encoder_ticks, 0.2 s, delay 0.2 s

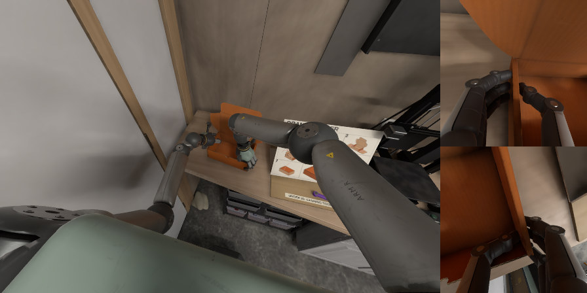R joints 85 -14 -126 46 -71 12 -96, 589 0 41, 3 -20 -98, -35 -92 18, 1, tips 0 3 136, 23 18 147, 0 22 147, -23 5 143. L joints 16 2 8 82 -31 -47 103, 716 209 55, 72 -25 -64, -24 -96 10, 8, tips 0 14 143, 23 -11 145, 0 -11 145, -23 -11 145. Torso joints 921. Base. Camera 125 22 718, 62 17 -76, 26 -97 0
3012,1887,620,2569,1244,2189,958,1,0,3,136,23,18,147,0,22,147,-23,5,143,2232,2073,2144,2980,1692,1510,3216,8,0,14,143,23,-11,145,0,-11,145,-23,-11,145,921,0,0,2048

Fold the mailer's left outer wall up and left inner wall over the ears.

2994,1888,613,2553,1263,2196,945,0,0,14,131,23,-3,139,0,1,140,-23,-1,140,2182,2072,2105,2966,1820,1661,3134,0,0,2,138,23,-4,143,0,-6,144,-23,-7,144,919,0,0,2048
